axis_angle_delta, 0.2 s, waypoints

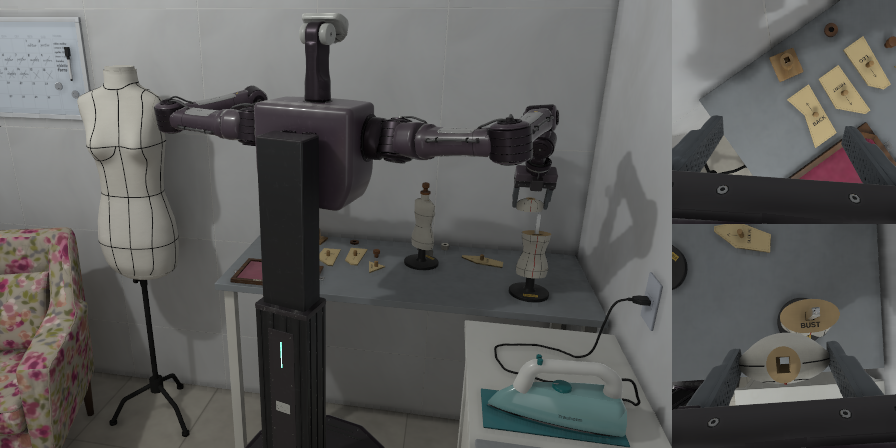R 383 -536 315, 33 9 -94, 26 -96 -1, 77. L 400 331 319, 35 -15 -92, -43 -90 -1, 110. Base. Camera -1283 -713 816, 84 42 -34, 44 -90 0

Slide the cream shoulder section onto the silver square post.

right position: 2.6 -1.2 -0.2; gripper: 7.3
left position: 0.1 0.0 -0.1; rotation: -0.86 -0.42 0.30 0.5
base: -0.1 0.0 0.0
